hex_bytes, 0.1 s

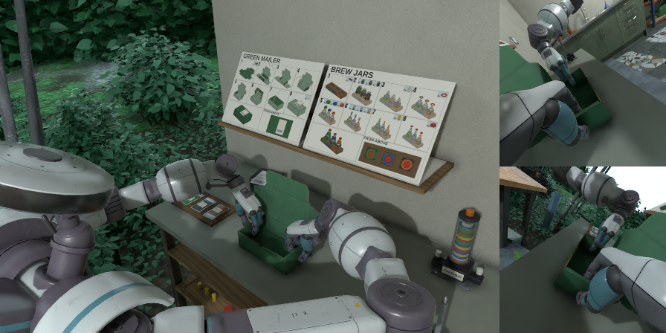R 103 876 1014, -6 100 6, -69 -9 72, 0, tips 21 46 152, 25 74 154, 9 56 78. L -52 876 1172, 6 100 -6, -70 8 71, 0, tips 22 -45 152, 24 -73 154, 9 -56 78. Camera 918, -3 46 89, 100 7 0

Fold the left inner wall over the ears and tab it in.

7FE7FA7F1800800800FEB7FE7E68007FE8178028008008008088027EE800800800FFF7FE80D8007FD7E6804800800800
